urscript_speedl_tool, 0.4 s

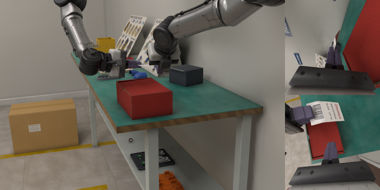R 51 229 1093, -14 74 66, 98 0 20, 0. L -28 235 1198, 93 14 34, -13 99 -5, 0. Base. Camera 395, -1 28 96, 100 3 0

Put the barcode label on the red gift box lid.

speedl(in_tool([0.000, 0.000, 0.000, 0.00, 0.00, 0.00]), a=5) # right
rq_move(253) # right
speedl(in_tool([0.080, 0.037, -0.074, -0.03, 0.09, 0.03]), a=5) # left
rq_move(255) # left
set_base([0.000, 0.000, 0.000])
